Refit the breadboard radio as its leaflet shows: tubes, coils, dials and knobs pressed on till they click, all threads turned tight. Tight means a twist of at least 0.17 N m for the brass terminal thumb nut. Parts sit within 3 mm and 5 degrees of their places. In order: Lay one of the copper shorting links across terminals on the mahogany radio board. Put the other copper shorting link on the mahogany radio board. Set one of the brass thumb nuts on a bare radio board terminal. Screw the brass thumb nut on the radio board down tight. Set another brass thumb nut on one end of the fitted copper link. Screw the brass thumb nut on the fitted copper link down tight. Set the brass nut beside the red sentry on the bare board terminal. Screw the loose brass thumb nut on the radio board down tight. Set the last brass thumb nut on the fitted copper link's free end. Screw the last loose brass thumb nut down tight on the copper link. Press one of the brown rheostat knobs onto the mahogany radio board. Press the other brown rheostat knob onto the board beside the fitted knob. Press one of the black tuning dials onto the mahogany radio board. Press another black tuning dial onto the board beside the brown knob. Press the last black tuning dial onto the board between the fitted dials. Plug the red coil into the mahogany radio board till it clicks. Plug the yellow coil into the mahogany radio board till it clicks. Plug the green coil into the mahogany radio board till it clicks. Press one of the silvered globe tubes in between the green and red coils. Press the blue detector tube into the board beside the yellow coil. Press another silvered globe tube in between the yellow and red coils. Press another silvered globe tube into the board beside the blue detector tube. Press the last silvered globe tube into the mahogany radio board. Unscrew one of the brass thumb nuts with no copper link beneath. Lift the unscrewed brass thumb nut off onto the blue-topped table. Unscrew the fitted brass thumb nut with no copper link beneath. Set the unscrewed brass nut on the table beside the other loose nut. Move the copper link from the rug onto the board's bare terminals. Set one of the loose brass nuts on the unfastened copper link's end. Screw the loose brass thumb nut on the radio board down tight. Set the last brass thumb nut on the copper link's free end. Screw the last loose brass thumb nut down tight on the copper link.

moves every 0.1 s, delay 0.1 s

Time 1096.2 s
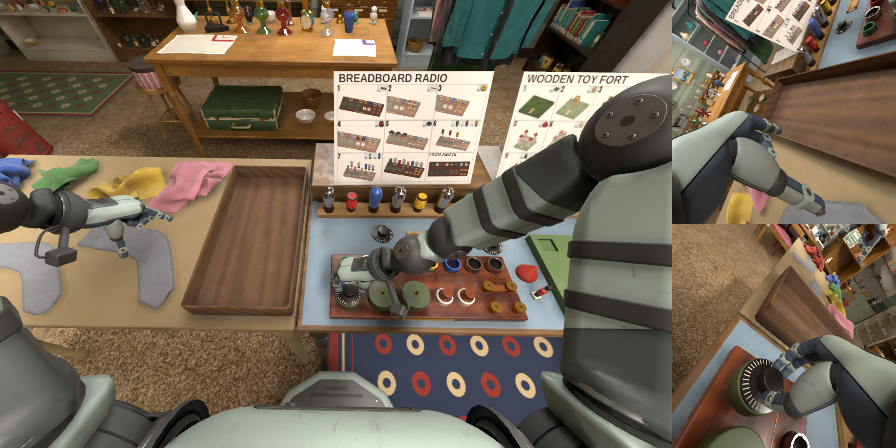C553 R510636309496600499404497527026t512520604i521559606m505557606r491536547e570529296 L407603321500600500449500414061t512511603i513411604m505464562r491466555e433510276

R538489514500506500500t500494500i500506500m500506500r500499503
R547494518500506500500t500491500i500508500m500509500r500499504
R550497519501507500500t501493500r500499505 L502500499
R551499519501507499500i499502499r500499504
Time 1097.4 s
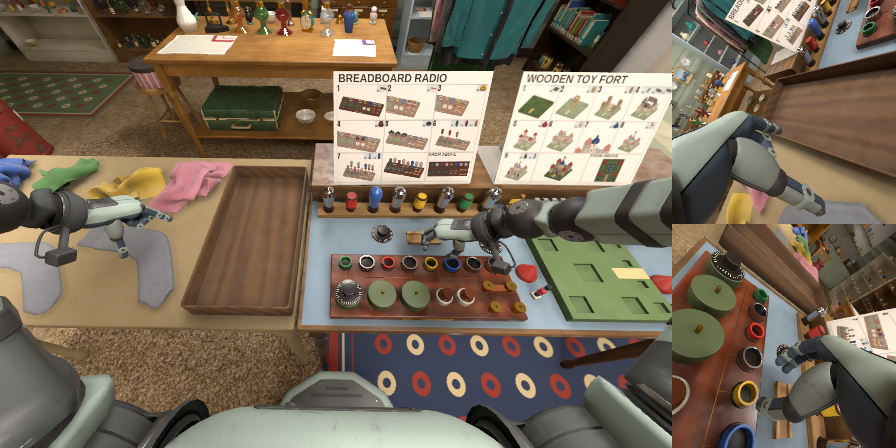C553 R565630332497600501415497552042t513512604i520566605m505567606r491534555e601529279 L407603321500600500449500414061t512511603i513411604m505464562r491466555e433510277

R551503519500507499500
R550504519500507500500
R550504519501507500500
R550504519501508500500
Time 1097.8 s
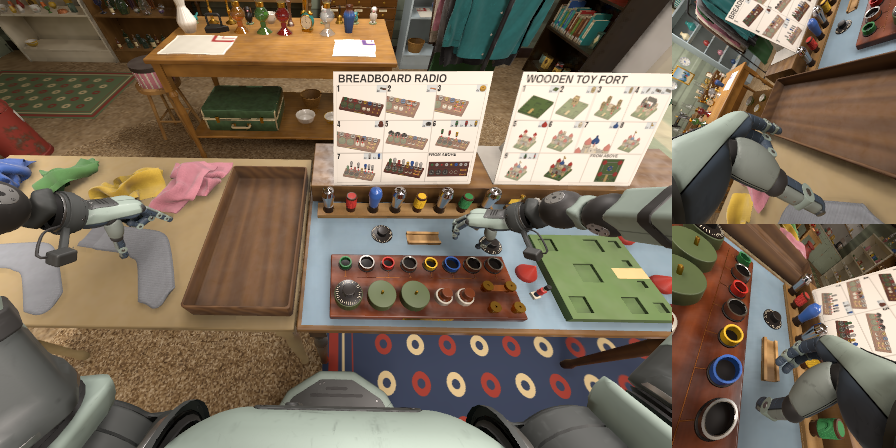C553 R586632340497600501420498561042t513512604i520566605m505567606r491534555e608536278 L407603321500600500449500414061t512511603i513411604m505464562r491466555e433510277

R550504519500508499500
R545505517500506499500
R540506515500505500500
R528509510501504500500
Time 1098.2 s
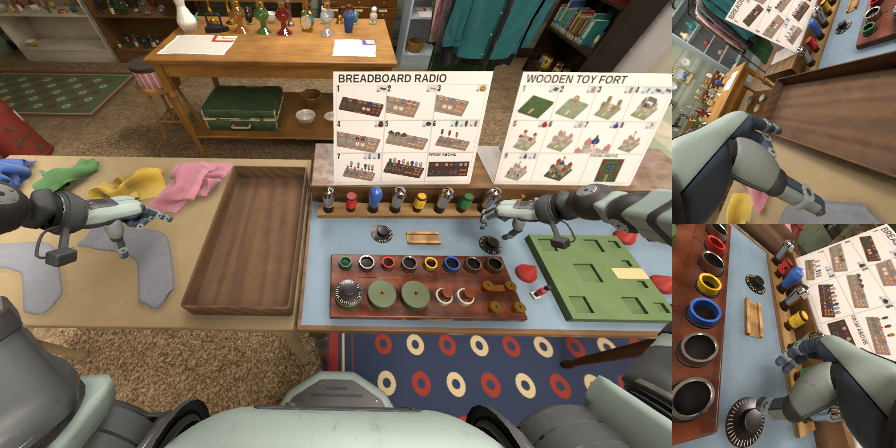C553 R607633348498600501427498569042t513512604i520566605m505567606r491534555e612545279 L407603321500600500449500414061t512511603i513411604m505464562r491466555e433510277

R517513506
R507509503
R503504501500501500500
R501501500
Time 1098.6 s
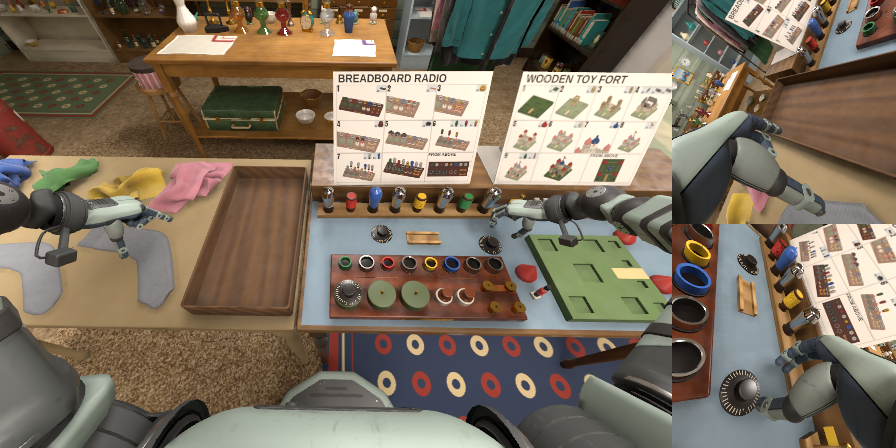C553 R615637351498600501430498571042t513512604i520566605m505567606r491534555e614552280 L407603321500600500449500414061t512511603i513411604m505464562r491466555e432510277

hold
hold
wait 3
R500501501
hold
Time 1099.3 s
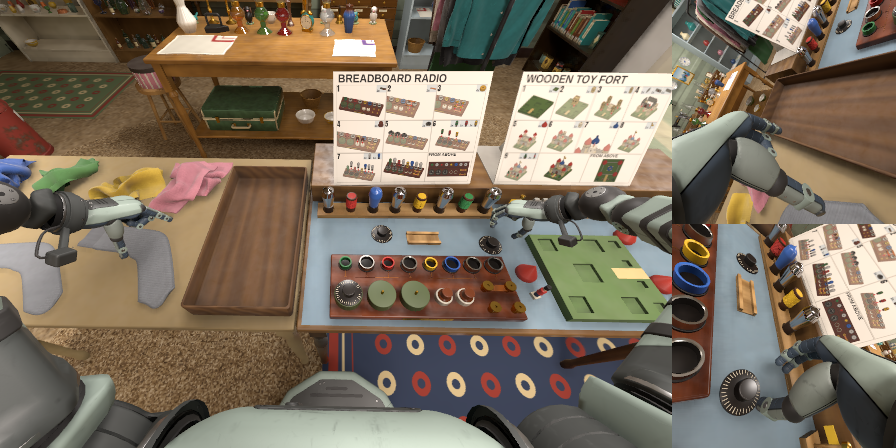C553 R615637351498600501430498572042t513512604i520566605m505567606r491534555e614552280 L407603321500600500449500414061t512511603i513411604m505464562r491466555e433510277

R501502500
hold
R502506499
R502514499
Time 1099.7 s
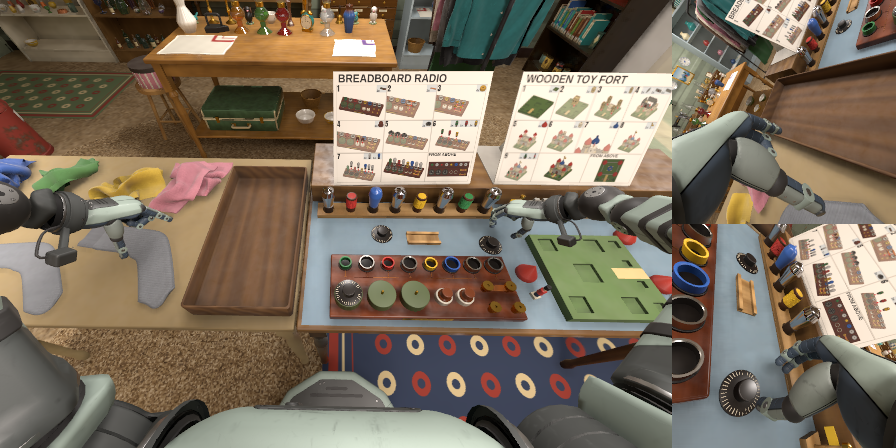C553 R615637352498600501430498572042t513512604i520566605m505567606r491534555e614552281 L407603321500600500449500414061t512511603i513411604m505464562r491466555e433510277

R502521499
R503524498
R502523498
R502520499
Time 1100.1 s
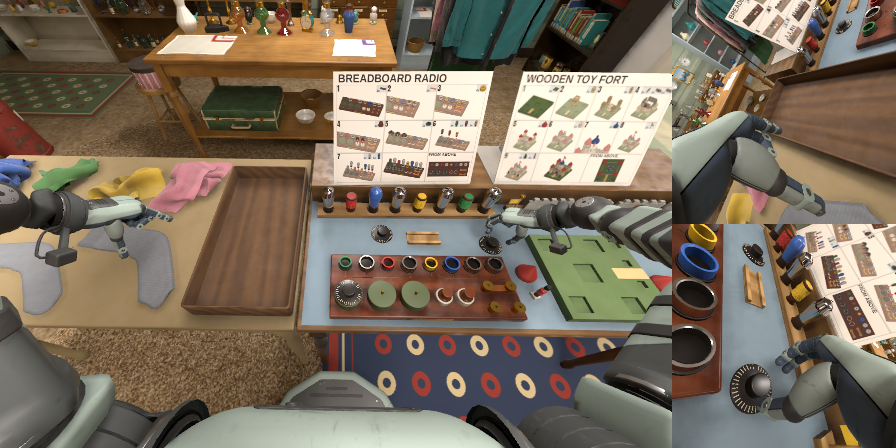C553 R615645351498600501431498572042t513512604i520566605m505567606r491534555e614557282 L407603321500600500449500414061t512511603i513411604m505464562r491466555e433510277

R501516500
R501513500
R501509501
hold
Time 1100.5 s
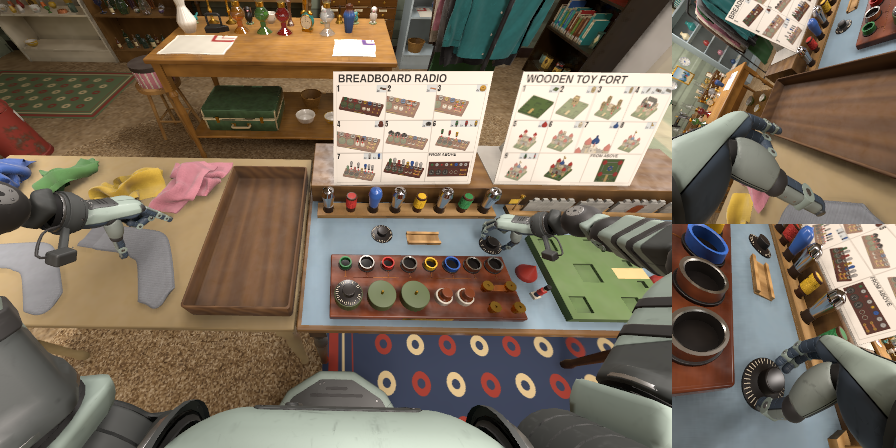C553 R615651351499600501431498572042t513512604i520566605m505567606r491534555e614563283 L407603321500600500449500414061t512511603i513411604m505464562r491466555e433510277

hold
hold
R500500500500500499500t500504500i500496500m500496499
R500500500500501499500t500507500i500493500m500492499
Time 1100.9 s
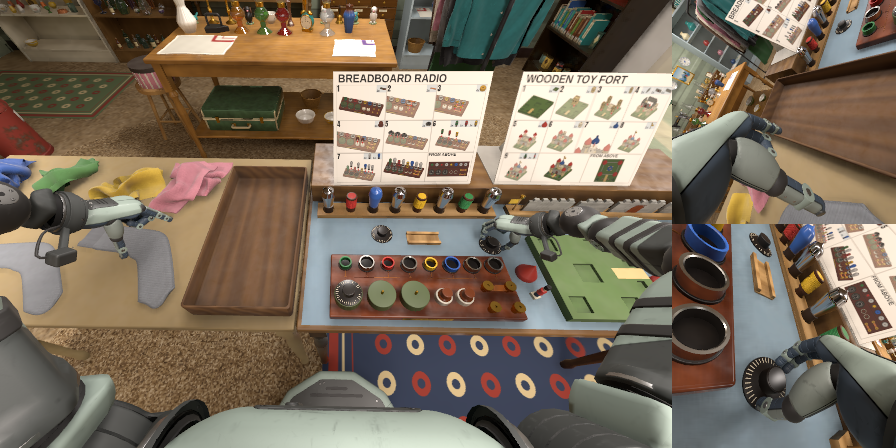C553 R615652351499600501431498572042t513512604i520566605m505567606r491534555e614563284 L407603321500600500449500414061t512511603i513411604m505464562r491466555e433510277

Rt500510500i500490500m500489500
Rt500511500i500489500m500489500
Rt500510500i500494500m500495500
Rt500501499i499498499m500499499
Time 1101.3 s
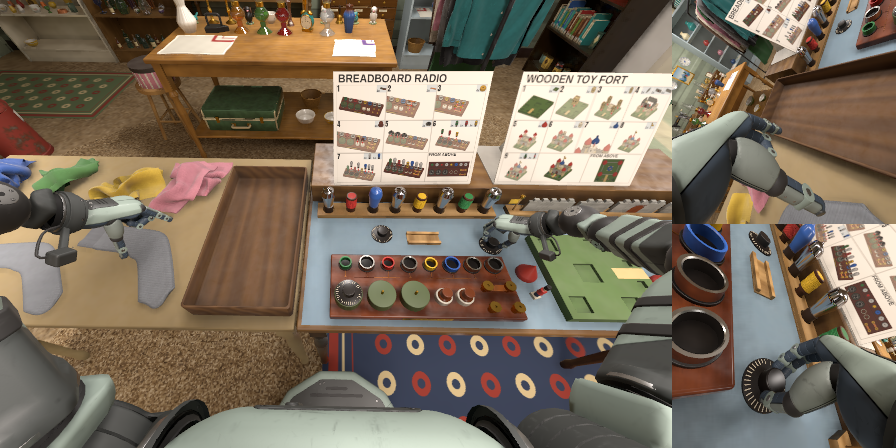C553 R615651351500600501431499573025t513519605i521557606m506556606r491534555e614562284 L407603321500600500449500414061t512511603i513411604m505464562r491466555e433510277

Rt501508498i499496498m500496498r500500499
Rt501515496i498492498m499493497r500500497
Rt502517495i499492498m499492497
R501499500t502518495i499490497m499491497
R501490499500498500500m500491497r500500498
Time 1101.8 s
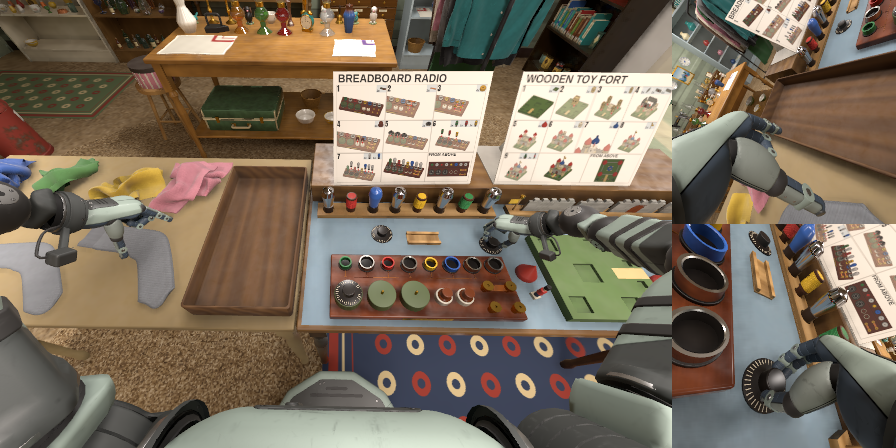C553 R615651351500600501431499573023t513521604i520557605m505556605r491534552e614562284 L407603321500600500449500414061t512511603i513411604m505464562r491466555e433510277

R499479497500495501500r500500498
R489470492500491501500r500500498
R478467486500488500500r500500498
R468469479500486500500
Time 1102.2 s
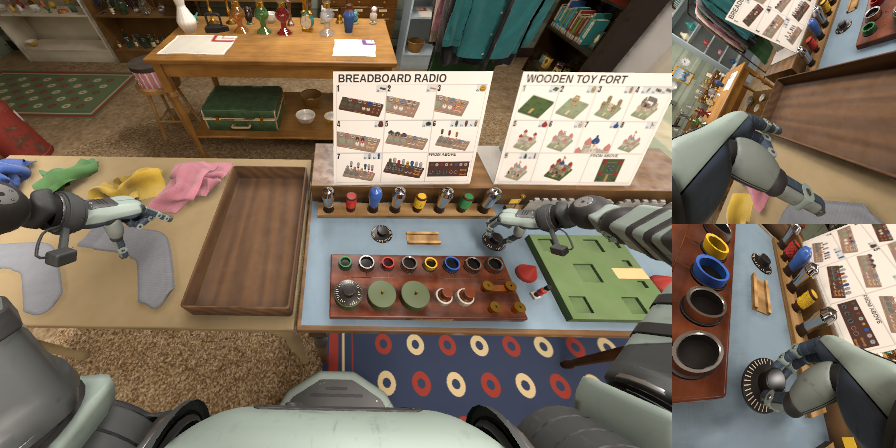C553 R611642349499600501425498566023t513520604i521556605m505555605r491534550e613556282 L407603321499600500449500414061t512511603i513411604m505464562r491466555e432510276

R461476474500486500500r500501498e488457490
R457483471500486500500
R455487470500485500500
R453491469499485500500
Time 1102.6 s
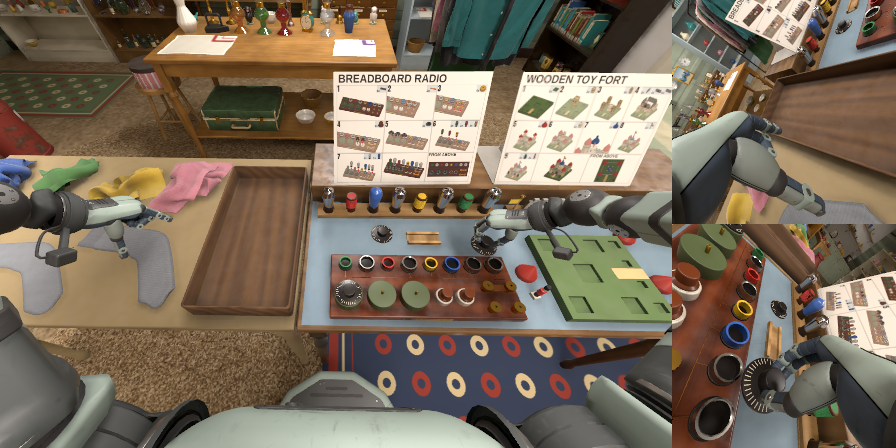C553 R594632338499600502413498549023t513520604i521556605m505555605r491535548e610539278 L407604321500600500449500414061t512511603i513411604m505464562r491466555e433510277

R453494469499485500500r500501499
R453496470500485501500
R454497470500485501500
R453499469500485500500
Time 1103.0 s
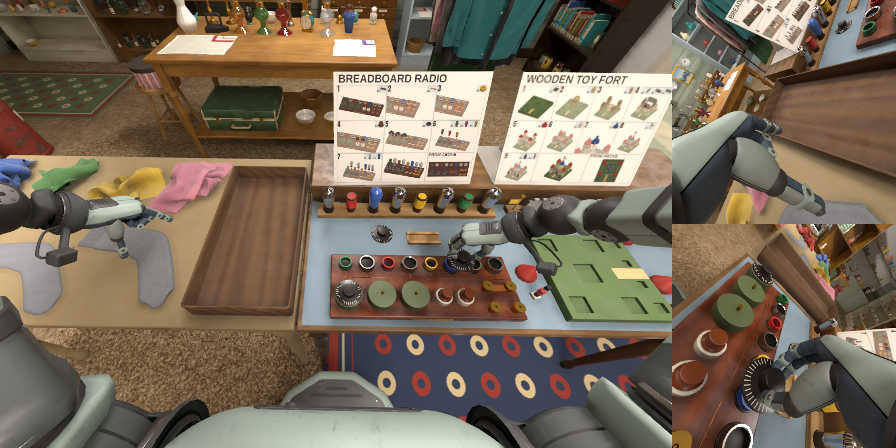C553 R574629325499600502404499528023t513520604i521556605m505555605r491536547e602528277 L407604321500600500449500414061t512511603i513411604m505464562r491466555e433510277

R454501469500485500500e477486506
R457503471499486500500
R463504474499488501500
R474509482500492501500
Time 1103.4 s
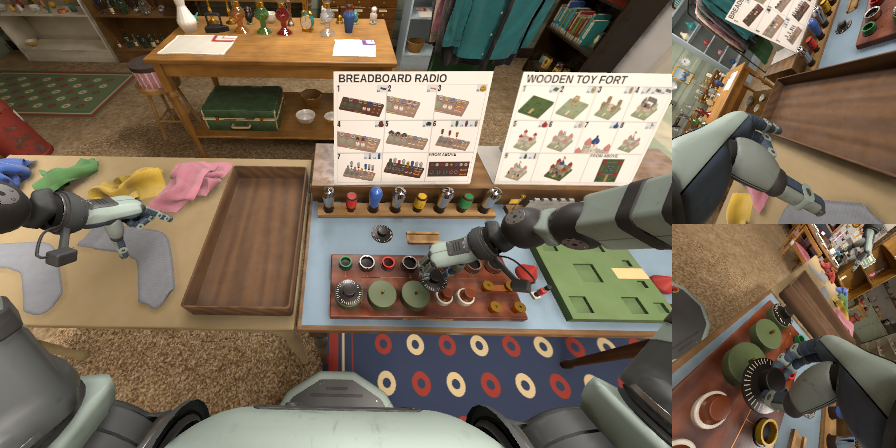C553 R555629313500600501400499508023t513520604i521556605m505555605r491536547e594522279 L407603321500600500449500414061t512511603i513411604m505464562r491466555e433510277

R485512489500495501500
R494509495
R499504498500499500500
hold
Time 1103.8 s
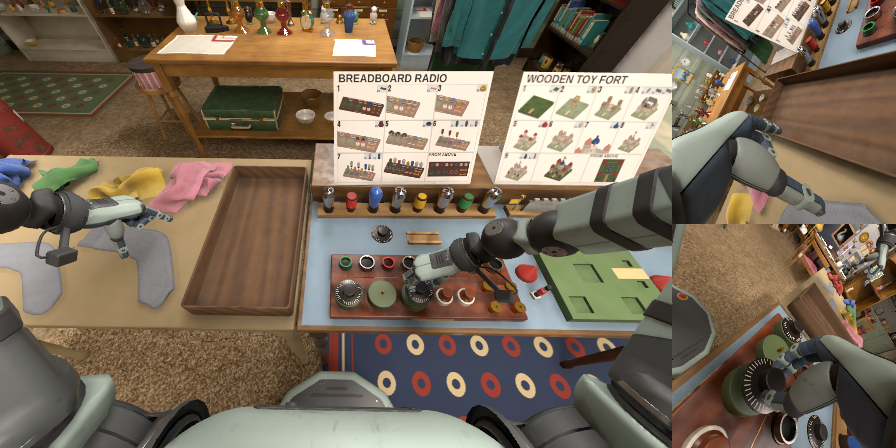C553 R548632309499600501400499501023t513520604i521556605m505555605r491536547e590524283 L407603321499600500449500414061t512511603i513411604m505464562r491466555e433510276

hold
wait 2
R502500499
hold
hold
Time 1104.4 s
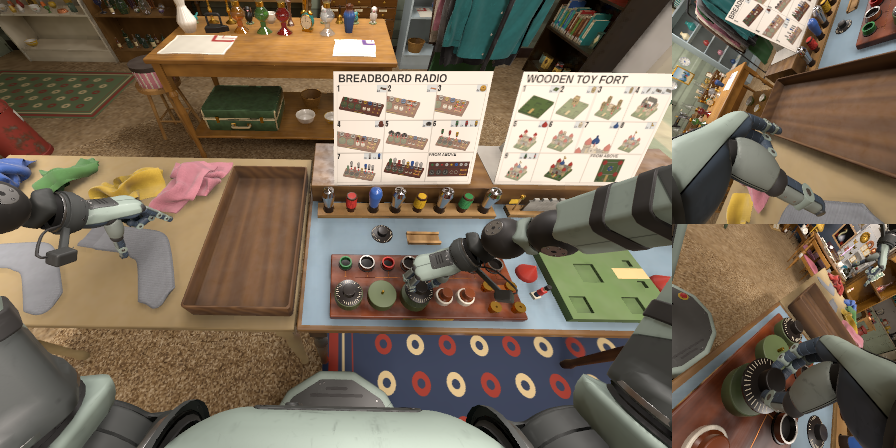C553 R549632309499600501400499501023t513520604i521556605m505555605r491536547e590524283 L407603321500600500449500414061t512511603i513411604m505464562r491466555e433510276

hold
R501505500
R501508500501500499500
R501509499
R501508499
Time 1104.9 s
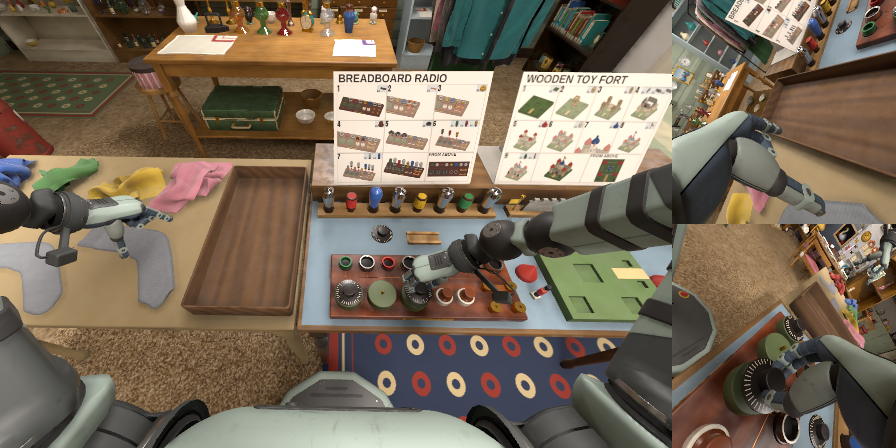C553 R549634309500600502400500501023t513520604i521556605m505555605r491536547e590524284 L407603321500600500449500414061t512511603i513411604m505464562r491466555e433510277

R501507499
R501506499
R501505499
hold
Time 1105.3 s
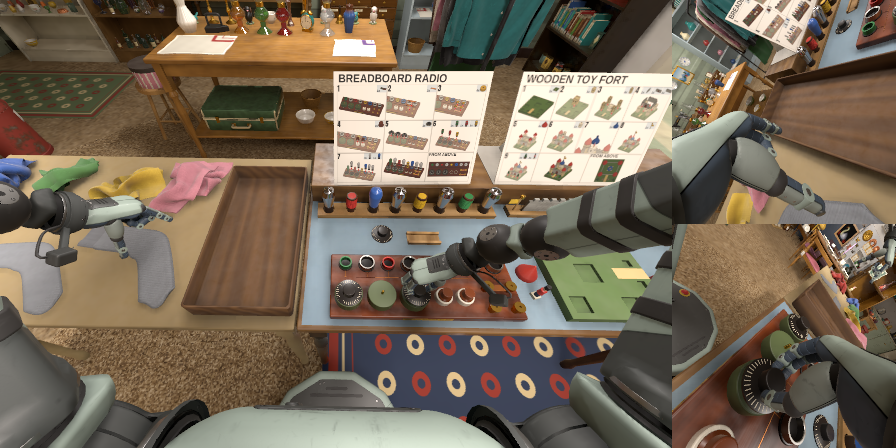C553 R549637309500600502400500501023t513520604i521556605m505555605r491536547e590526286 L407603321500600500449500414061t512511603i513411604m505464562r491466555e433510277

hold
hold
R501503499t503526490i497485495m500488495
R501506499t504534485i497481494m499484493
R502507500t504535484i497481493
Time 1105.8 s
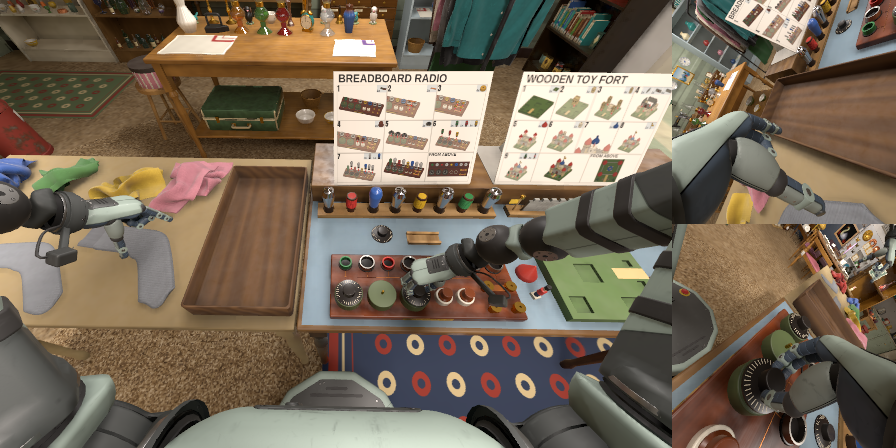C553 R549637309500600502400500501022t513521604i521556605m505555605r491536547e590527287 L407603321500600500449500414061t512511603i513411604m505464562r491466555e433510277

R503507500i496480492m499483492
R503508499
R504510500
R504511500
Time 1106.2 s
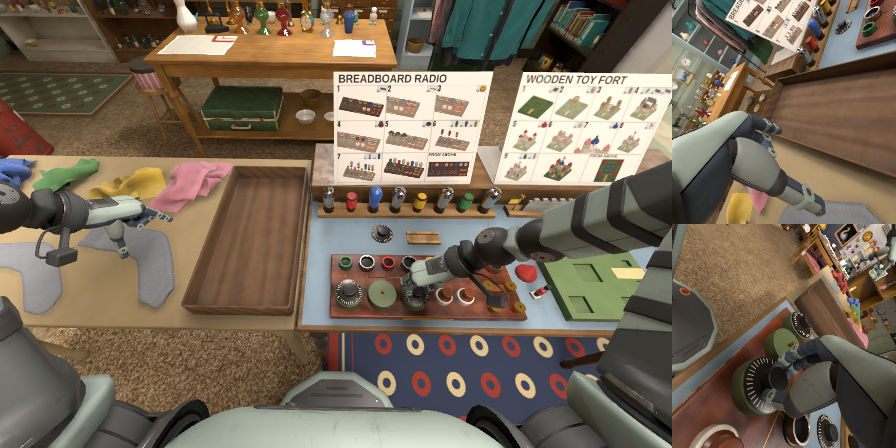C553 R549639309500600502400500501020t512522604i519556605m503555605r491536547e590529288 L407603321500600500449500414061t512511603i513411604m505464562r491466555e433510277

R505512500
R505512500
R505510500
R503504500
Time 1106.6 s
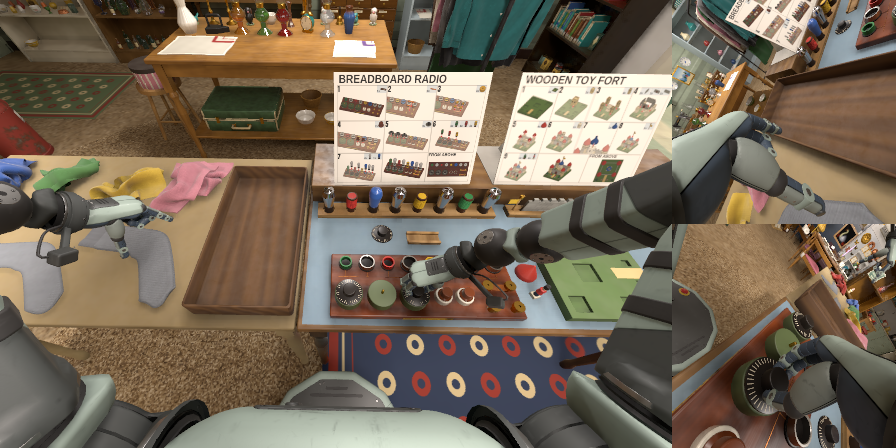C553 R549640310499600502400499501020t511522604i518555604m503554604r491536547e591530289 L407604321500600500449500414061t512511603i513411604m505464562r491466555e433511278

R502498500
R501495500
R501495500
R501495500
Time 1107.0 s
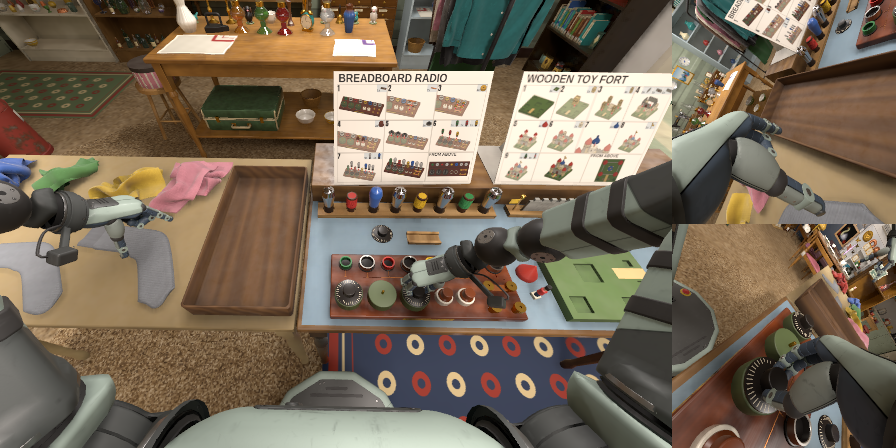C553 R549639309500600501400500501021t512522604i518557605m503554605r491536547e590528287 L407603321500600500449500414061t512511603i513411604m505464562r491466555e433510276

hold
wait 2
R501498500t502518494i500489497m501491496
Rt500499500i500499500m500499500
R501498500i500501500m500501500
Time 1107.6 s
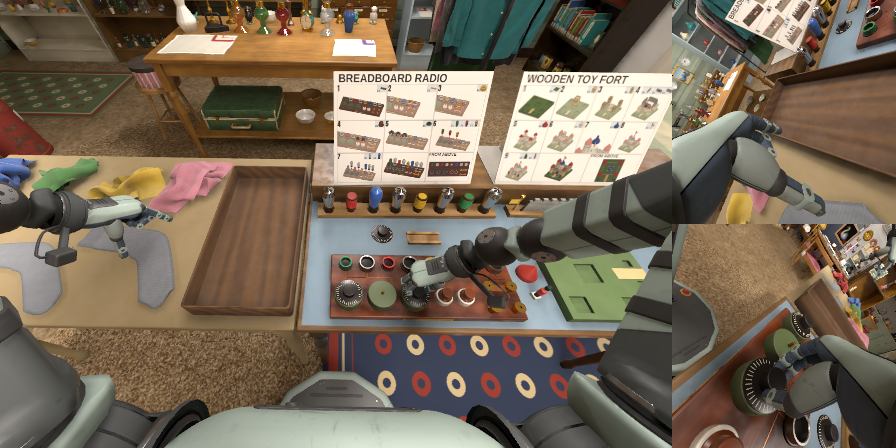C553 R549639309500600501400500501022t512522604i519557605m503555605r491536547e590528287 L407603321500600500449500414061t512511603i513411604m505464562r491466555e433510276

R501497500i499501500
R500492503t500500499m500501500
R499486509i499501500m500501500
R495488522t500496500i499504500m500505500
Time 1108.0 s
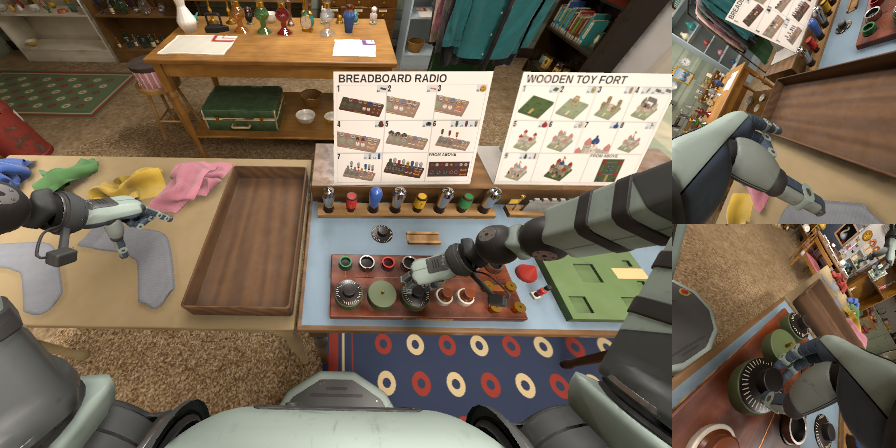C553 R548636310500600502400500501025t512520604i519559606m503556605r491536547e589526286 L407603321500600500449500414061t512511603i513411604m505464562r491466555e433510277

R492493534t500492501i500508500m501508500r500499504
R490498542499500501500i501507500m502509500
R490499547r500499505
R489500548i501501500r500499504
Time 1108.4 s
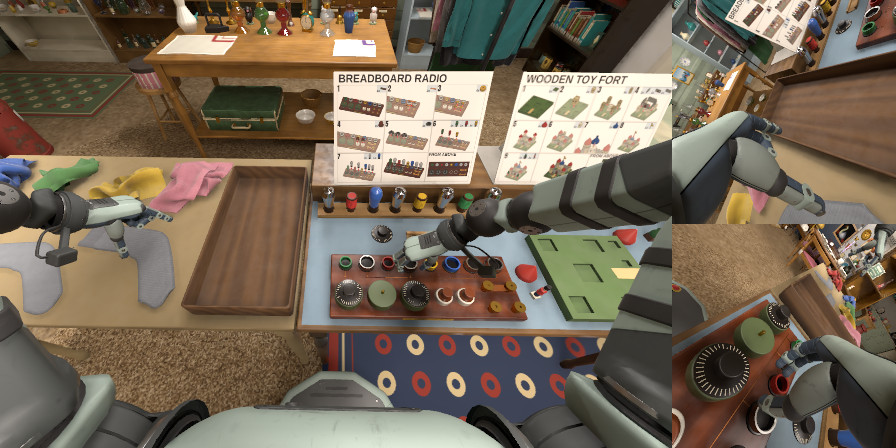C553 R545633323500600501400500501039t512514604i518566606m504564605r491535550e586528290 L407603321500600500449500414061t512511603i513411604m505464562r491466555e433510277

R489500548r500499504
R489500547
R489501546
R490503543
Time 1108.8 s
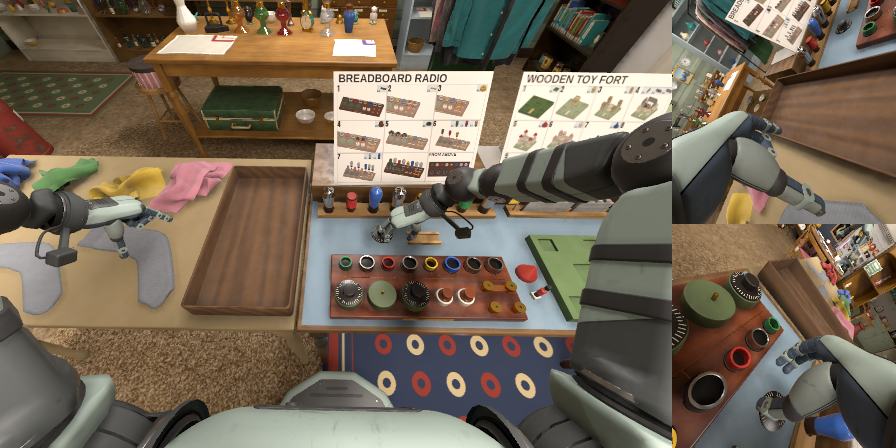C553 R541632344499600501400499501042t512512604i519567606m505567605r491534555e582537298 L407603321500600500449500414061t512511603i513411604m505464562r491466555e433510276

R492504536500501501500
R495508525
R498511513
R500509505
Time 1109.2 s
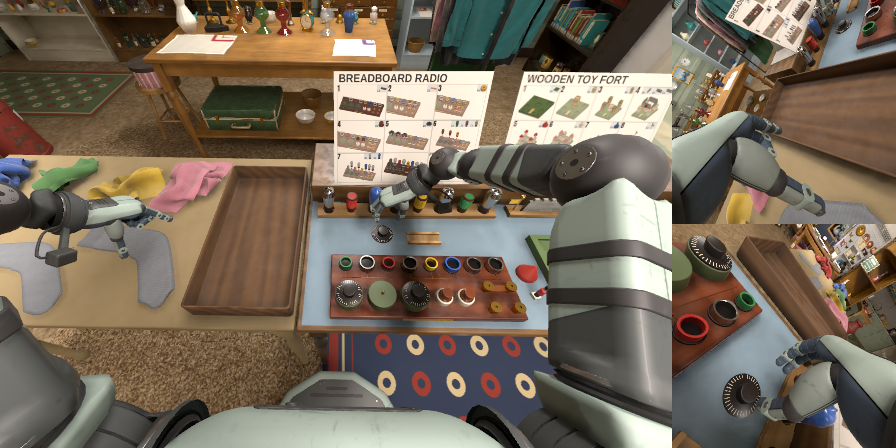C553 R537635360499600500400499502042t512512604i519567606m505567605r491534555e577550305 L407603321500600500449500414061t512511603i513411604m505464562r491466555e433510276

hold
hold
hold
R501510499501500500500
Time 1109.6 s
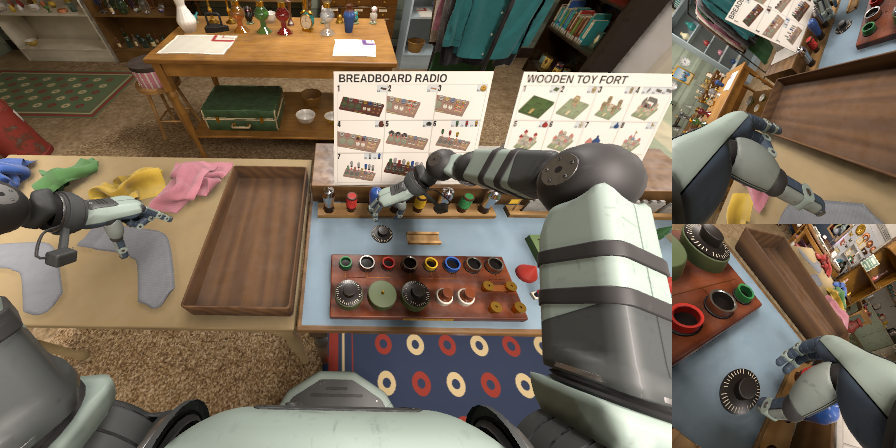C553 R537636361499600500400499502042t512512604i519567606m505567605r491534555e577551305 L407603321500600500449500414061t512511603i513411604m505464562r491466555e433510276

R501519498
R501524498
R501523499
R501521499
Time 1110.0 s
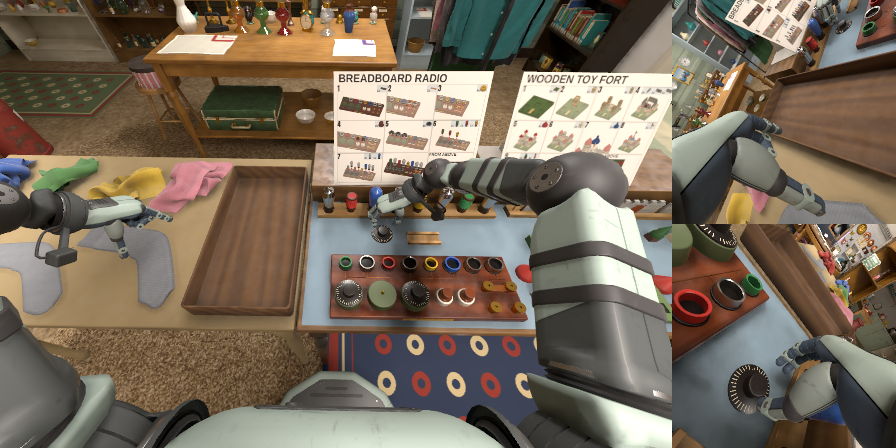C553 R537643360499600501400499502042t512512604i519567606m505567605r491534555e576555306 L407603321500600500449500414061t512511603i513411604m505464562r491466555e433510276

R501518499
R501514499
R501510499
hold
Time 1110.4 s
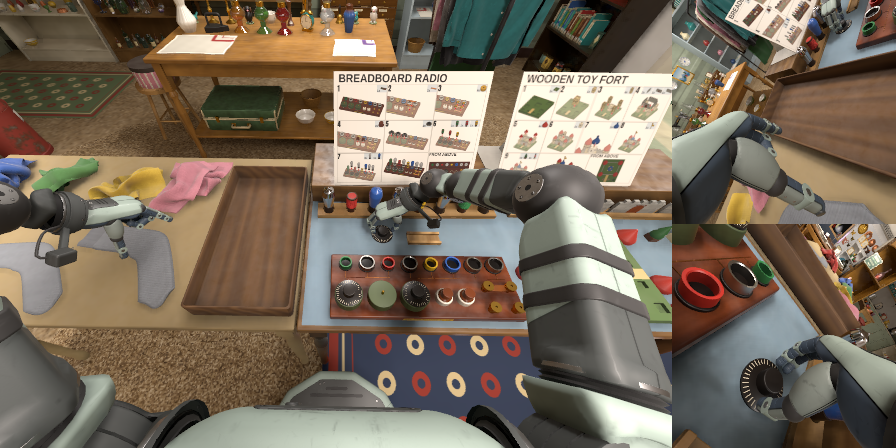C553 R537650360499600501400499502042t512512604i519567606m505567605r491534555e576561308 L407603321500600500449500414061t512511603i513411604m505464562r491466555e433510276

R501502499
hold
R501501499500499500500
hold
hold
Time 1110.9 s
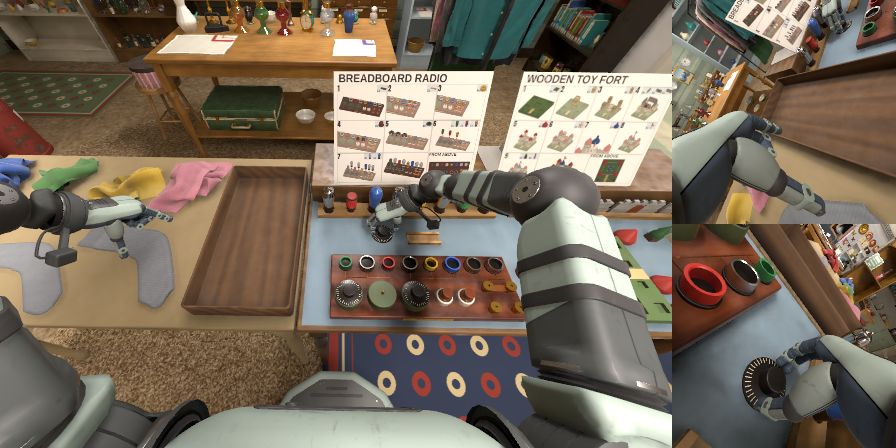C553 R537651360499600501400499501042t512512604i519567606m505567605r491534555e576562308 L407603321500600500449500414061t512511603i513411604m505464562r491466555e433510276

R501500499500501500500t501502500i500498500m501498500
Rt501506500i500494500m501495500
R501500499501501500500t500509500i500491500m500492500
Rt500511500i500490500m500490500
Rt500511500m500489500
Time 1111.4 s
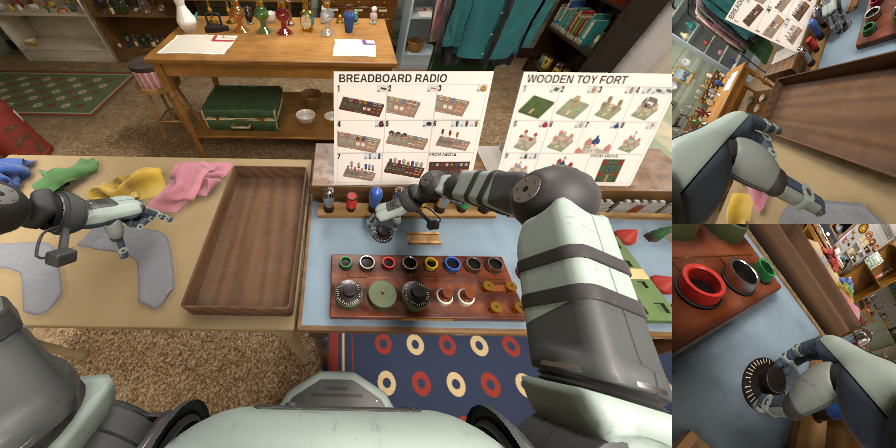C553 R537651360499600501400499502032t513517605i519561606m505562605r491534555e576561308 L407603321500600500449500414061t512511603i513411604m505464562r491466555e433510276

Rt500501500i500498499m500495500
Rt500504499i500495499m500499499
Rt501512496i499493498m500497497r500501498
Rt501514496i499493498m500496497r500500497
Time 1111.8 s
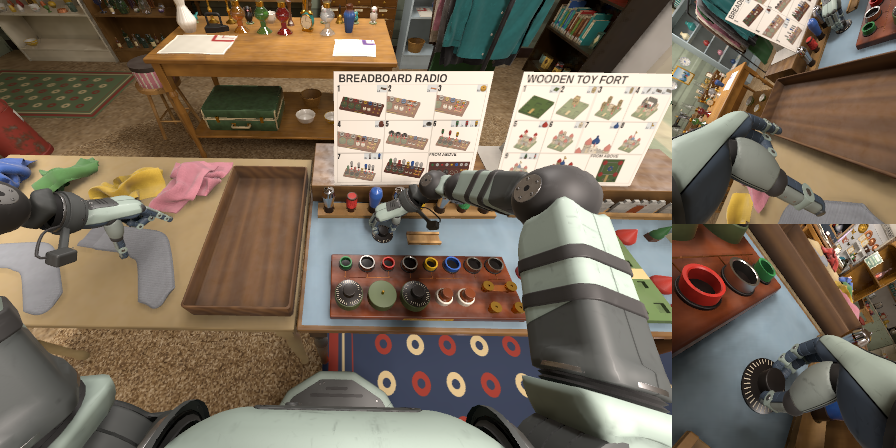C553 R537651360499600502400499503025t512519605i520557606m505556606r491534555e576561308 L407603321500600500449500414061t512511603i513411604m505464562r491466555e433510276

R501499499
R501490497t502513497i499491498m499494498r500500498
R500480493500499500500t502514497r500500498
R498474481r500500498
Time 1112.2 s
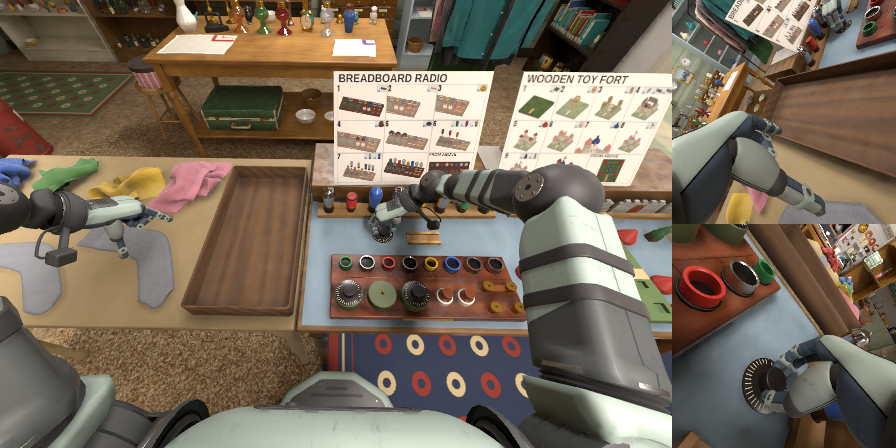C553 R537649360499600502400499503024t512521604i520557605m505557605r491534552e576559307 L407603321500600500449500414061t512511603i513411604m505464562r491466555e433510276

R496473468r500500498e503459488
R495475458t502516496i499490498m500494499r500500498
R494477452t502517495i499489497m500493498r500501498
R495479450t502518495r500501498
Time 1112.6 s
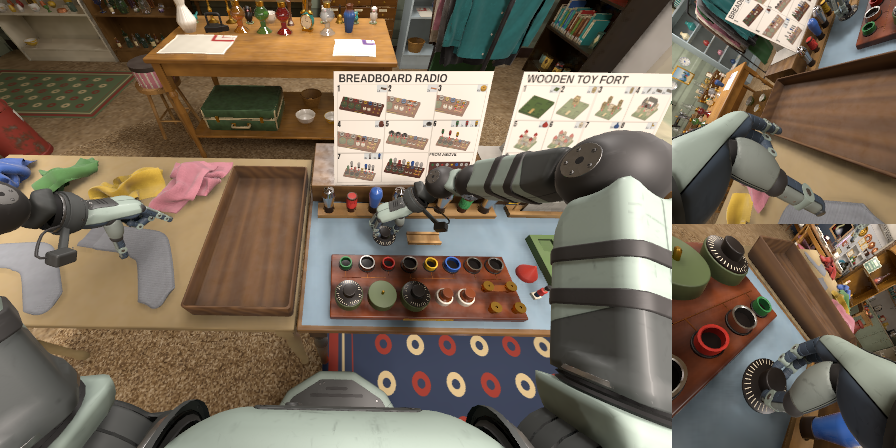C553 R535638348499600502400499502023t512521605i520557606m505556605r491534550e578543302 L407603321500600500449500414061t512511603i513411604m505464562r491466555e433510276

R494482449
R494485448499500500500r500501499
R494487449
R494491452
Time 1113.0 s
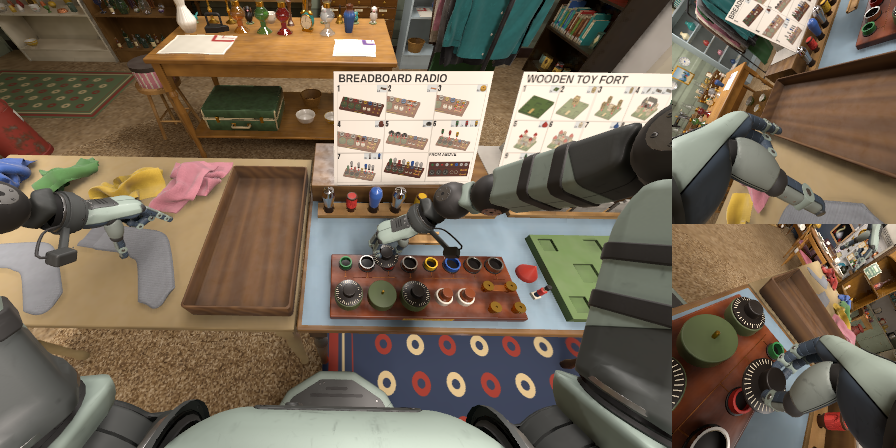C553 R531630327499600502400499502023t512521604i521556606m505556605r491535548e580528293 L407603321500600500449500414061t512511603i513411604m505464562r491466555e433510276

R495497458
R498507471
R499514485
R500512494499500501500
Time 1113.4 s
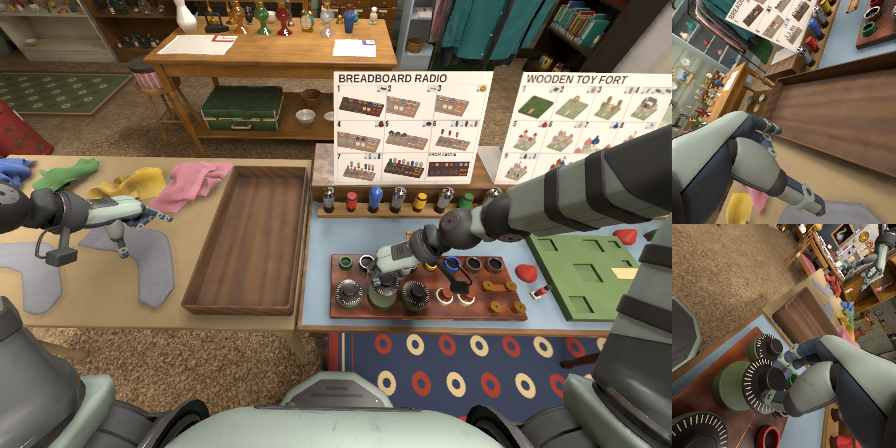C553 R529629311499600502400499502023t512521604i521556606m505556605r491536548e580522287 L407603321500600500449500414061t512511603i513411604m505464562r491466555e433510277

hold
hold
hold
hold
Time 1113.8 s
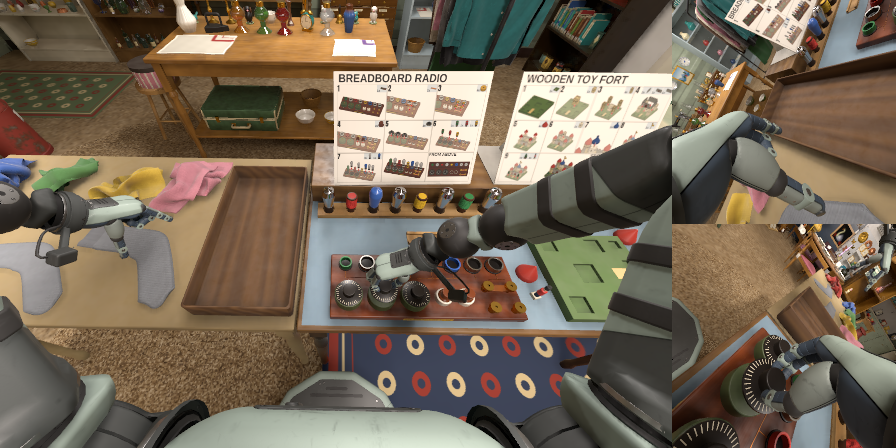C553 R529632309498600501400498502023t512521604i521556606m505556605r491536548e580524289 L407603321500600500449500414061t512511603i513411604m505464562r491466555e433510276

R502505500499500500500
R502510500499500501500
R502510499
R502508499
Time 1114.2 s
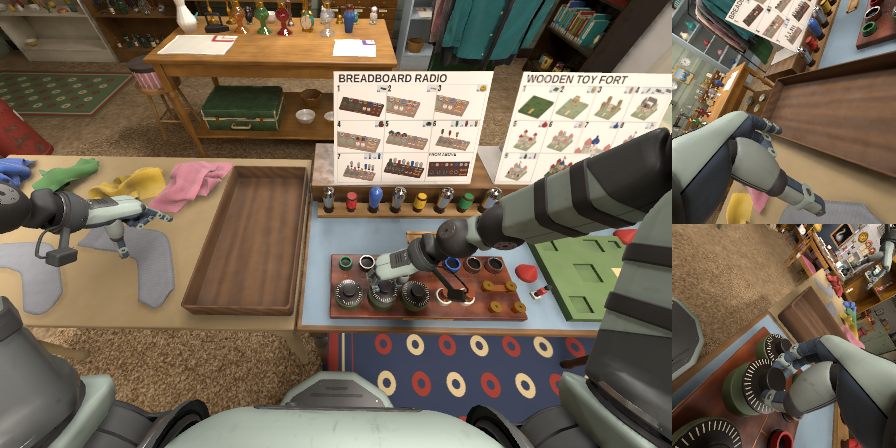C553 R529633309498600500400498502023t512521604i521556606m505556605r491536548e580525290 L407603321500600500449500414061t512511603i513411604m505464562r491466555e433510277

R501507499500500500500
R501507499
hold
hold
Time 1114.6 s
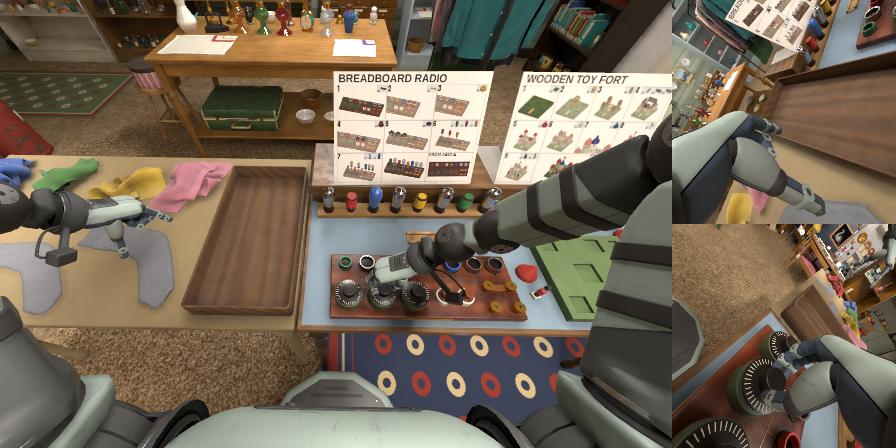C553 R529636309497600500400497502023t512521604i521556606m505556605r491536548e580528292 L407603321500600500449500414061t512511603i513411604m505464562r491466555e433510277

hold
R501504499t504522493i497487496m500491497
R501507499t505532486i497481493m500486494
R502507499t506535484i497479492m500484493
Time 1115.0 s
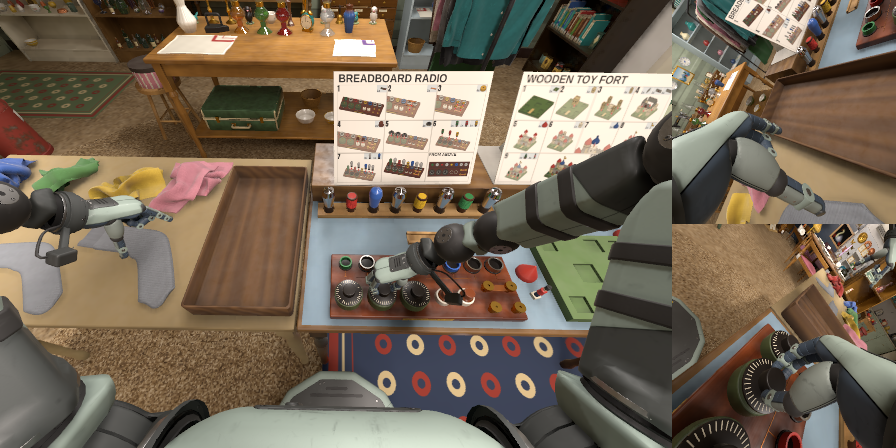C553 R529637309498600500400498502023t512521604i520557606m505556605r491536548e580528293 L407603321500600500449500414061t512511603i513411604m505464562r491466555e433510277

R503506500t505536483r500501499
R503508499
R504510499i496478491m499484493
R504511499
